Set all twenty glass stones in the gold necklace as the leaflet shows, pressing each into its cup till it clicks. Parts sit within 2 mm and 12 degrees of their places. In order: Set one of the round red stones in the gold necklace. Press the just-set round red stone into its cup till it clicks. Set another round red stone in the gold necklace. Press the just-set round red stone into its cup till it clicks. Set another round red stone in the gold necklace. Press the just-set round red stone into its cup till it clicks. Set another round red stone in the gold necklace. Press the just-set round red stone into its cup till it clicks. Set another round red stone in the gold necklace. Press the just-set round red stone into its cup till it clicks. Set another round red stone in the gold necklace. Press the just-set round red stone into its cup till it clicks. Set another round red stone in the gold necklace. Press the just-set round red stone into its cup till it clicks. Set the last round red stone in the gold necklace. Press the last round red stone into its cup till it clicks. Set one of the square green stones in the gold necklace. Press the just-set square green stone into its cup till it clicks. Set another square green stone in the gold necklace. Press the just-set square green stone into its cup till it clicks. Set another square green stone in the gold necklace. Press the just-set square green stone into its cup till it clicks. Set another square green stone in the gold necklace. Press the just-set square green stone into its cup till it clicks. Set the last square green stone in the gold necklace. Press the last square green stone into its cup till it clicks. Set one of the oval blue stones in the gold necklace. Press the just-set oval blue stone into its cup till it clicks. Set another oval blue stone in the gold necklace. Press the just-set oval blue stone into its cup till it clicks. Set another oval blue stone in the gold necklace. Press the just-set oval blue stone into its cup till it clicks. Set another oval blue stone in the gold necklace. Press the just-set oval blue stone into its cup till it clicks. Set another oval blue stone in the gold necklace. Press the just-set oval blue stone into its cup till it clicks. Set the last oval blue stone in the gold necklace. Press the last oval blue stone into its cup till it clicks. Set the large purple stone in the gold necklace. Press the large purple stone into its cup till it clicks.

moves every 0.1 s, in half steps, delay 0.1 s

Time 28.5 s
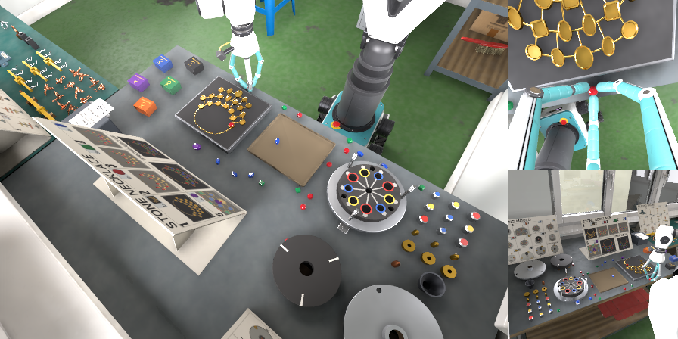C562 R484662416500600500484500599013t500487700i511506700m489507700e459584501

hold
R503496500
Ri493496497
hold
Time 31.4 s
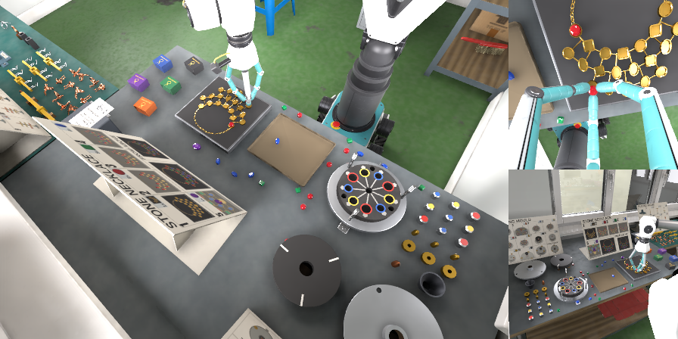C562 R484652393500600500484500599011t500488700i510506699m490506700e451579475

R503508500
R503516500
R503522500
R503520500498500501500
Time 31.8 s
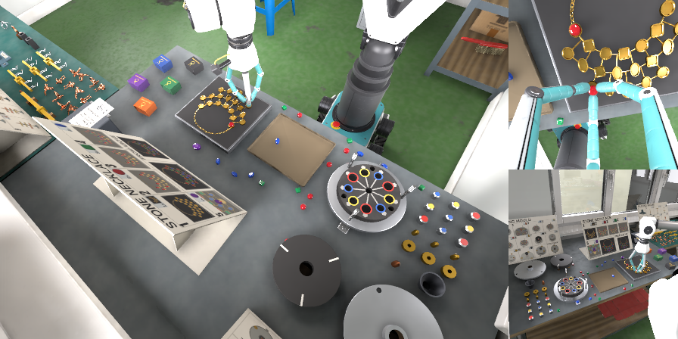C562 R484653393500600500484500599011t500488700i510506699m490506700e451580475

R503514500
R503506500
hold
hold
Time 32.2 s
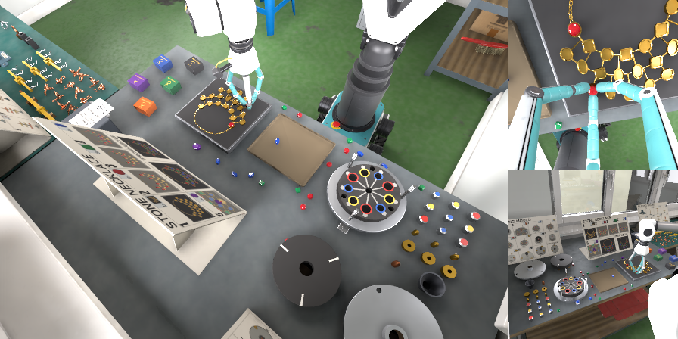C562 R484656393500600500484500599011t500488700i510506699m490506700e451581475

hold
Rt500502499i498499499m502498499
Rt500501500i500500501m500500501
Rt500499500i501500500m499500500
Rt500498500i501501500m499501500
Rt500498499i502501499m498501499
